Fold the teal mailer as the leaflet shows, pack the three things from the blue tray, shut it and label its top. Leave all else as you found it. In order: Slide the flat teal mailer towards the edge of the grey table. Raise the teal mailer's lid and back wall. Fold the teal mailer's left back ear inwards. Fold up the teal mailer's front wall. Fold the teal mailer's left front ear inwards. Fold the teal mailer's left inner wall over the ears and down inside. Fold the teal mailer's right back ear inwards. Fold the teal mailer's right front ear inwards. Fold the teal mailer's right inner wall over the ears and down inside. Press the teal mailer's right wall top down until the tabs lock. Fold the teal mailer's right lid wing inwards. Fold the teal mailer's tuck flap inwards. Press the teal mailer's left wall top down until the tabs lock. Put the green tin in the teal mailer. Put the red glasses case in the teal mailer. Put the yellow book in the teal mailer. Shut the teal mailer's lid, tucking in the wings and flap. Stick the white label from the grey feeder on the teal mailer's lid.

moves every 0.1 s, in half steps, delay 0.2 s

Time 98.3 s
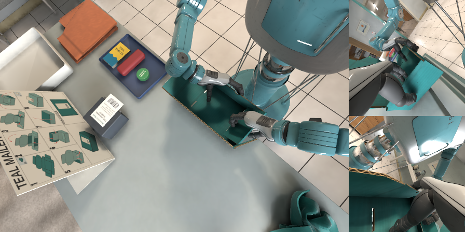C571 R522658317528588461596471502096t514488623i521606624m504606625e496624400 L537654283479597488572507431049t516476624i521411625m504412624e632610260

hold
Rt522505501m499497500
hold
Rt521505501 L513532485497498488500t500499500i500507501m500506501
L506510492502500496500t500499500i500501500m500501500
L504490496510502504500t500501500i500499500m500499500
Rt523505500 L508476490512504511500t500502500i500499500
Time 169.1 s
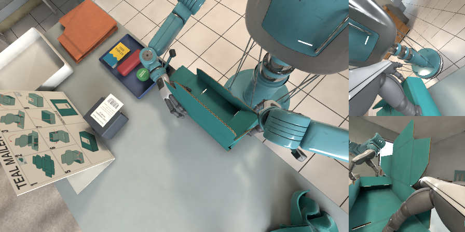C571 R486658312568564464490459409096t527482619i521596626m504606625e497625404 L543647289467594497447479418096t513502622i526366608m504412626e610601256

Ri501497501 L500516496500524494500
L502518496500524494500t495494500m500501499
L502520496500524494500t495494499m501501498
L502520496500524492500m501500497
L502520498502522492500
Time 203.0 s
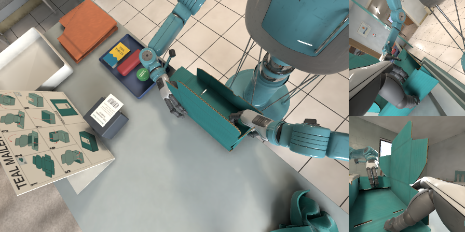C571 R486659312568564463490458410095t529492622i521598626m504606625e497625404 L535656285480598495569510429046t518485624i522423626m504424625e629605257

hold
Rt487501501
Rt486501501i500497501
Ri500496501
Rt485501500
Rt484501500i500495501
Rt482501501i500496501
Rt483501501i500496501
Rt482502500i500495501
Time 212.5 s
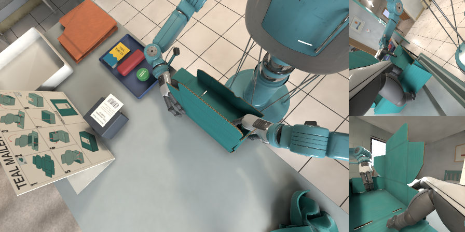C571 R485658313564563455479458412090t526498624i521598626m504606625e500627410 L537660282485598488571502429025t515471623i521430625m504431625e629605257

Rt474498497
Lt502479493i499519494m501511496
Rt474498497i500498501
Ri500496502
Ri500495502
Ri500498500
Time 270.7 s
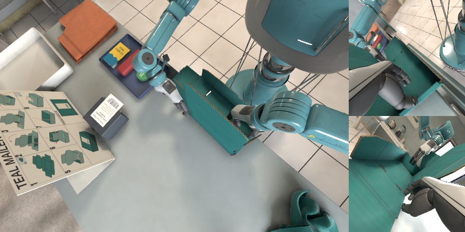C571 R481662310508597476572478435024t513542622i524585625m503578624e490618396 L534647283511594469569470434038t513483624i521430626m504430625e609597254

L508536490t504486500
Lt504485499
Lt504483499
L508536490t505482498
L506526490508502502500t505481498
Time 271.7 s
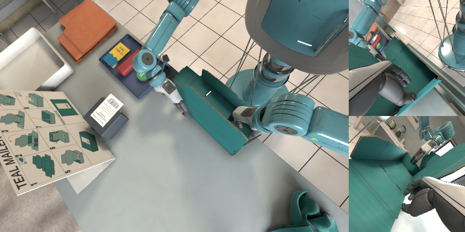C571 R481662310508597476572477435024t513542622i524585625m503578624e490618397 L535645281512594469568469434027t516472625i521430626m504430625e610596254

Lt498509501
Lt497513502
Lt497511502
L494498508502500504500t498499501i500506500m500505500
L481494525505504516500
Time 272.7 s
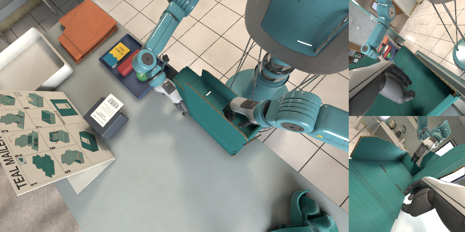C571 R481662310508597475572477435024t513542622i524585625m503578624e490618397 L528644289487597479568493427014t515468624i521439626m504437625e614600255

L473570517505504518500t500496500i500507500m500505500
L482572509502502506500t500496500i500506499m500505500
L492558506t500495500m500505500
L498538500t500495500m500505500
L500518500t500498499i500502499m500501499
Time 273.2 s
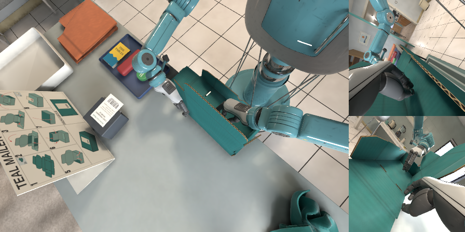C571 R480662310508597475572478435024t513542622i524585625m503578624e490618397 L520659295466593486564512424000t515462625i521449626m505445626e618609260

Lt502486495i499509497m500505498
Lt504474488i498517492m500508495
Lt505467483i498521489m500510494
Rt504498501i497492500 Lm500508495
R492500506t501499500i499497500 L506518496m501507496
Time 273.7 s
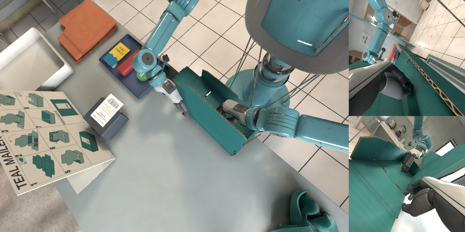C571 R480662310507597475572478435024t513543622i524585625m503578624e490618397 L519661295465593486563513424000t514457623i521452625m504451624e618611262

R483496513504502504500t500499500i500501500 L506522496t506472485
R475488521t500498500m500501500 L504524496
R471482527502502504500t500497501i500503500m500502500 L504526496
R468482535t500497500i500504500m500503500 L506530496i498519490m501508496
R466480541500502502500t500486502i499507500m500507501 L506534494t505479489i499514493m500505498
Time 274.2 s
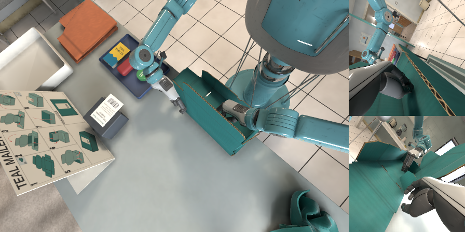C571 R477661313506597477572480434025t513542622i524586625m503579624e489617398 L519661295464592487563513424000t512455623i521453624m504451623e618611262

R474472555498506508500t501473502i498510500m500512501 Lt504486493i500508496m500503499
R487462569497510516500t502473502i498507500 Lt503494497i502502499m501500500
R527460573497508518500i498502500m501504501 Lt502502499i502497501m500497501
R571460569497506518500t501491500i499497500m501499500 Lt501502500i501496502
R603460565497504516500i499496500m501497500
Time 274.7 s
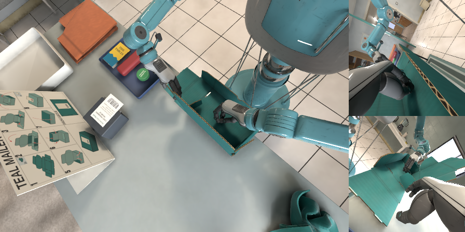C571 R471653328496597475570485430063t514516625i522596625m503591625e486615413 L518661295463592487563514424000t512457623i522454624m504450624e618611262

R615460561497502516500t500498500i500495500m500496500
R615472567497500514500i500496500m500496500 Lm501500500
R607490575497500512500i500496500m500496500e536466594 Lm501501500
R584518558493500512500i500496500e545478578
R555544532489500516500i500495500e552498556
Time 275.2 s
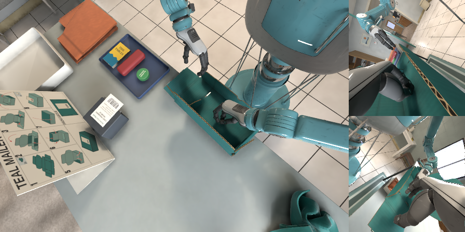C571 R498644346480594473569494428063t515510625i521590625m504586625e493610441 L519661295463592487563514424000t512460623i522454624m503447625e618611262

R526564507485500517500i500496500e555516530
R508572490483498517500e551528514
R501552488489498512500e534522503 Lm500501500
Re514510499
R498504496500500502500
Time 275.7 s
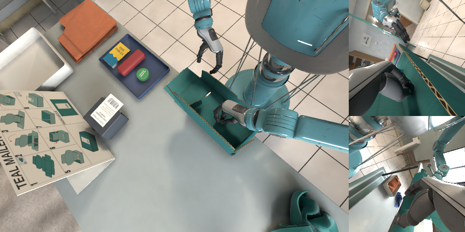C571 R508657351467587463570496429060t515510625i521585625m504585625e506610454 L519661295463592487563514424000t512460623i522454624m504448625e618611262

R500502498
hold
hold
Lt501498499
R494500496
R473498481500498494500
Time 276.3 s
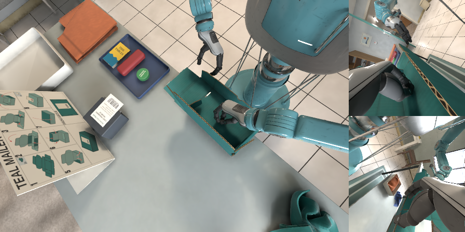C571 R508658350466586462570497429060t515510625i521585625m504585625e508612454 L519661295463592487563514424000t512460623i522454624m504449625e618611262

R448498462503498488500
R442496453503498484500
R456496452503496484500
R474498447503498484500
R489498441507498484500m499500500
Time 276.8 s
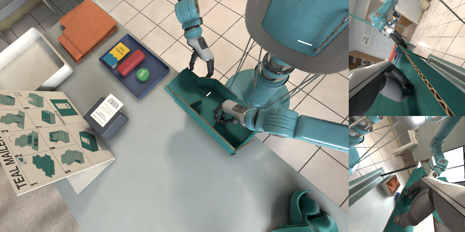C571 R499658343474589463571492430060t515510625i521585625m505584625e501612448 L519661295464592487563514424000t511461623i522454624m504449625e618611262

R505498440511500486500
R519500443513500487500
R528502453513502489500
R532502463511502488500m499501501
R533502473513500487500m500501500
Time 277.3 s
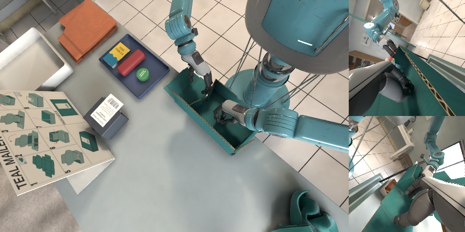C571 R500657329486594470570488430059t515510625i521585625m504584625e496619430 L519661295464592487563514424000t511461623i522454624m504449625e618611262

R535502482513500485500
R532502489511500488500
R528504497508500492500
R516502499
R502502500
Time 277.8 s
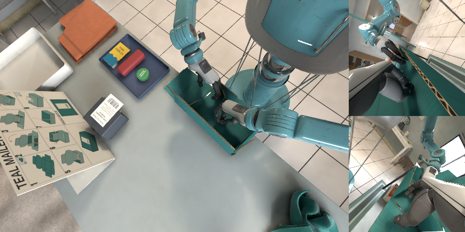C571 R509658325497598479569487428060t515510625i521584625m504585625e497623420 L519661295464592487563514424000t511461623i522454624m504449625e618611262

R480500501494500506500
R458498500489500512500
R457498484496500508500
R466498464508502502500
R470496457510502500500
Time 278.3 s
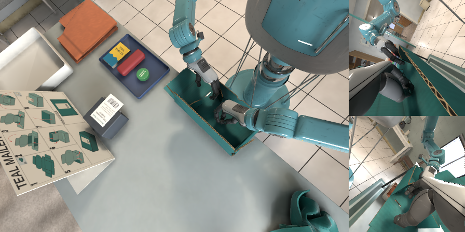C571 R505657325493597476569488429060t515510625i521584625m504585625e496622421 L519661295463592487563514424000t511461623i522454624m504449625e618611262

R466498460508502502500
R459500466
R457500470504500502500
R464500496
R471500525
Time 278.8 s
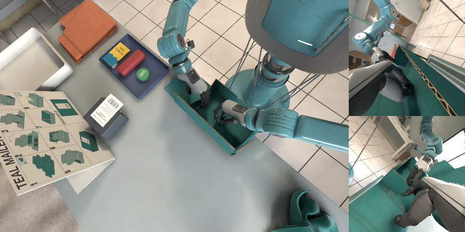C571 R495657316492598483568493427060t515510625i521584625m504585625e492621409 L519661295464592487563514424000t511461623i522454624m504449625e618611262

R470502539
R471500533
R481500517 Lt502498499
Rm500499500
R509502488
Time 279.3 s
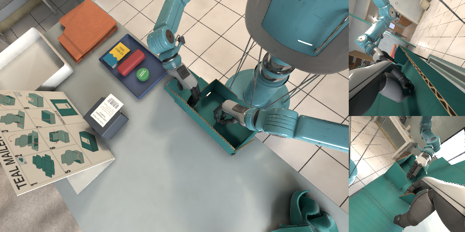C571 R488657322491598483568494427060t515510625i521584625m504585625e490618413 L519661295463592487563514424000t511461623i522454624m504449625e618611262

R521502475e511514478
R526502465
R522504463
R513504473
hold
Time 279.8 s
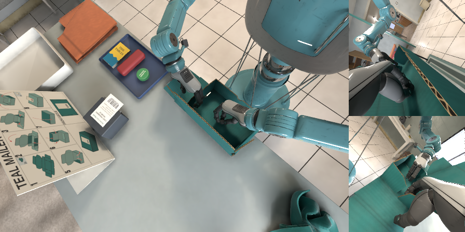C571 R492657317491598483568494427060t515510625i521584625m504584625e491620410 L519661295463592487563514424000t512461622i522454624m504449625e618611262

hold
hold
R504464504496500504500
R507430514494500510500
R504430540489500516500
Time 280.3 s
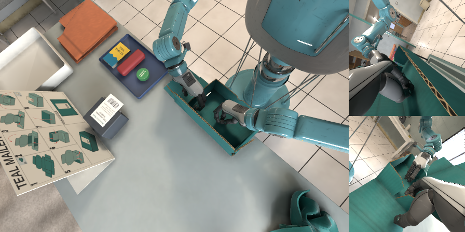C571 R493656315491598483568494427060t515510625i521584625m504584625e492621407 L519661295463592487563514424000t512461622i522454624m504449625e618611262

R501452566485502521500
R498482596481502529500
R499506616478502535500
R505534618478502537500e525420671
R513552609478502539500e520392649
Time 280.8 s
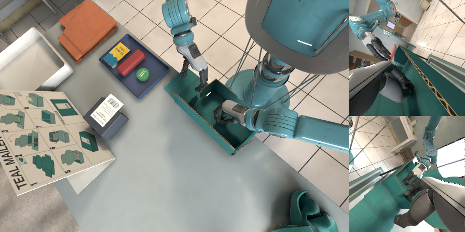C571 R493643331471591471568498427060t515510625i521584625m504584625e490616425 L519661295463592487563514424000t512461622i522454624m504449625e618611262

R520558593478502535500e523402609
R525554579481500531500e539438580
R521556569485500527500e563480563
R514566551491504524500e580522544
R503572528497508518500
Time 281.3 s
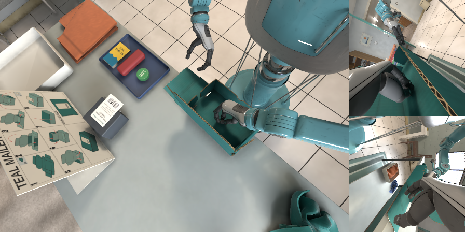C571 R497655356444570456566505425060t515510625i521584625m504584625e498595460 L519661295463592487563514424000t512461622i522454624m504449625e618611262

R490564502501510512500
R477548481506508508500
R467528469506506504500
R467512467504504502500
R479504479
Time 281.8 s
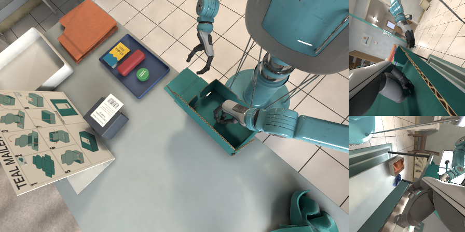C571 R495670359433562459560513421060t515510625i521584625m504584625e513605463 L519661295463592487563514424000t512461622i522454624m504449625e618611262

hold
hold
hold
R494486498502502498500
R490472498504502496500
R492462494504500494500
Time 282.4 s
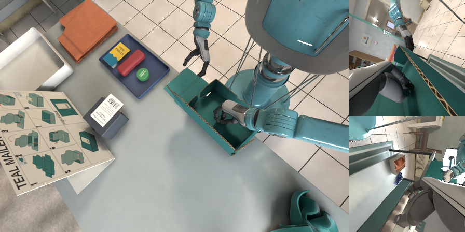C571 R491670356432562460559514420060t515510625i521584625m504584625e510608459 L519661295463592487563514424000t512461622i522454624m504449625e618611262

R498460492506500494500
R503458488506500492500
R505460484507498486500
R503468480509496480500
R499474478511496474500
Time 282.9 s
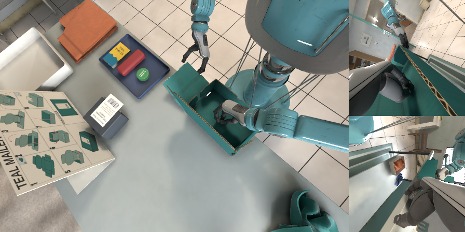C571 R491661355435567464560515421060t515510625i521584625m505585625e502602458 L519661295463592487563514424000t512461622i522454624m504449625e618611262

R497474470511498468500
R498476462512498464500m498500501
R498478452510494462500
R496480444506492462500
R499480438504492464500m499501500
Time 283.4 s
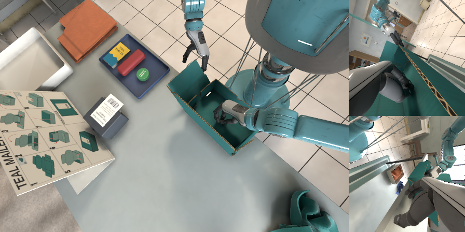C571 R493655350454583469565508425060t515510625i521584625m505584625e490597450 L519661295463592487563514424000t512461622i522454624m504449625e618611262

R499480436503494468500
R499476438501494474500
R498470444501496478500m500501499
R498464454503498484500
R500458462504500490500m500501499
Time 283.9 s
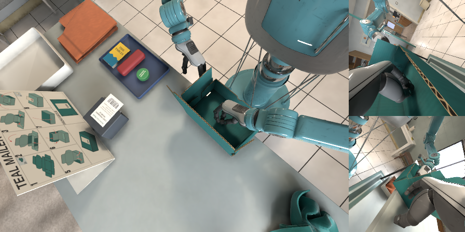C571 R493649335482594470570490430059t515510625i521584625m503584626e483603435 L519661295464592487563514424000t512461622i522454624m504449625e618611262

R508464462m500502500
R518478459
R524498461498500498500
R523512467494498494500m500504500
R517524473494498494500m501503500
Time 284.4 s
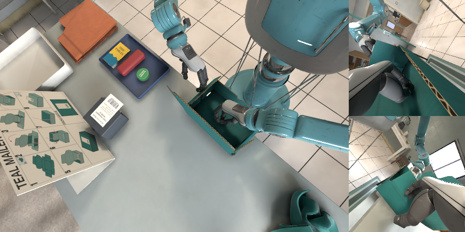C571 R495640324490595471570486430059t515510625i521584625m503582625e481606423 L519661295464592487563514424000t512461622i522455624m504449625e618611262

R513530481494498494500i500508501
R509524488i500510501m500499501
Ri500509500m500498500
R500508498i500506500
hold
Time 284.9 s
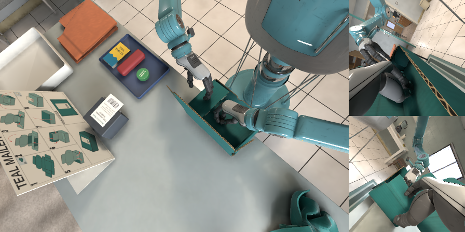C571 R499644318496594467570479432060t515510625i521583626m504586625e483610419 L519661295463592487563514424000t512461622i522454624m504449625e618611262

hold
Ri501501500
Ri501500500
Ri501499500
Ri501498500
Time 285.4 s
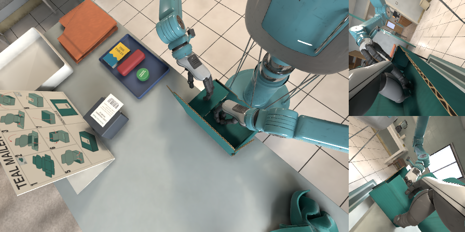C571 R500644318495594467570479432061t515510625i521588626m504584625e483610419 L519661295463592487563514424000t512461622i522454624m504449625e618611262

hold
Ri501497500
hold
hold
Ri501497500
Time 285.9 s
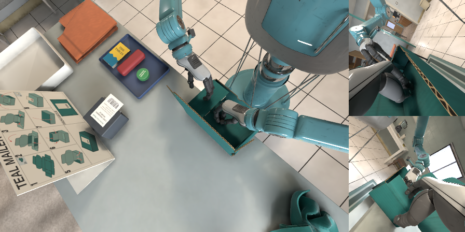C571 R500644318495594467570479432061t515510625i521587625m504584625e483610419 L519661295463592487563514424000t512461622i522454624m504449625e618611262

hold
hold
R498508500502500498500t500504500i500494500m500495500
R498516502506500494500
R500520500510502494500t500504500m500495500
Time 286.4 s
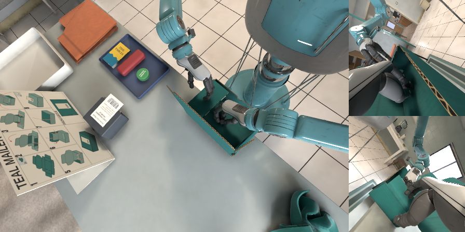C571 R500644318495594467570479432060t515510625i521585625m504584625e483610419 L519661295463592487563514424000t512461622i522454624m504449625e618611262

R504520494510502500500t500504500i500495500m500495500
R506520492510502506500t500504500m500495500
R506522492512502509500t500504500m500495500
R506528492514504511500t500504500i501495500m500495500
R508536490515504513500t500504500i501495501m500496501
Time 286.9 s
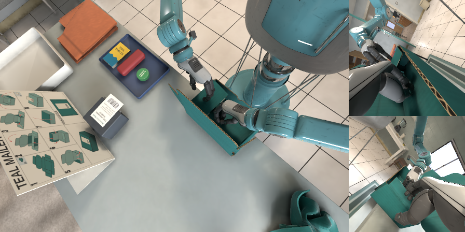C571 R501647318497596472569481430049t515515625i521582625m504577625e483611417 L519661295463592487563514424000t512461622i522454624m504449625e618611262

R506544492515504513500t500504500i501496501m500497501
R504550496517502513500t500504500i500496501m500499503
R502546496516502511500t500505500i500494500m500504503
R500528496512504509500t500505500i500493500
R498524498508504506500t500505500i500498500m500501500
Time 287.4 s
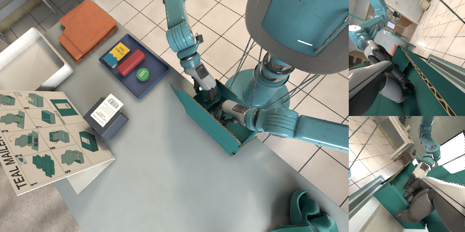C571 R503652316488597481568494427037t515521625i521575626m504570625e484613411 L519661295463592487563514424000t512461622i522455624m504449625e618611262

R496524500506502504500t500505500
R494522502t500507498i500493498m500496498
R492516504502500502500t502518494i499483495m500492497
R490514504t503528489i499477493m501488496
R490512502t503526489i499480493
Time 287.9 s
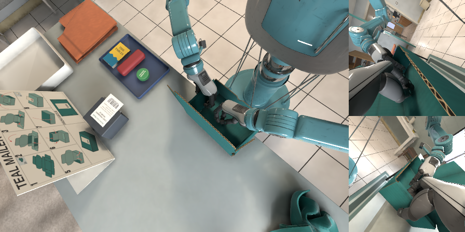C571 R503658316483598488566502425029t515527625i521571626m504571625e485614409 L519661295463592487563514424000t512461622i522454624m504449625e618611262

R490510502t503525490i500481494m500492498
Ri500483494
Rt502520492m500495499
R500502494500498500500i499485495m500495499
Rt502520492m500494499
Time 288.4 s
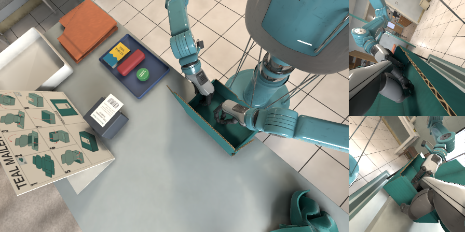C571 R501660318482598488566503425004t516540620i521558623m504560622e485614410 L519661295464592487563514424000t512461622i522455624m504449625e618611262

R500502494t502521491i498484494m500493498
R500500494t502523490i498484493
hold
R498498494
Rm501493497
R498498494 Lt501498500
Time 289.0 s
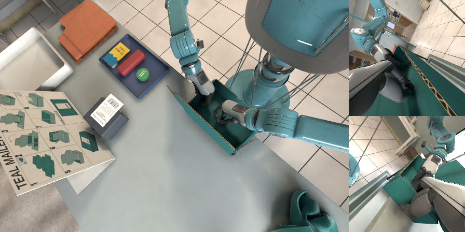C571 R501660318482598488567503426004t516539622i519558623m504559623e485614410 L519661295463592487563514424000t512461622i522455624m504449625e618611262

hold
Rm500492496
hold
Rt502522490
Rt501516494i501489496m500494497
Rt500505498i500497499m500498499
Rt500499500i500501500m500501500
Rt500499500i499501500m500502500
Rt500499500i499502500m500502500
Rt500499500i499502500m500502500
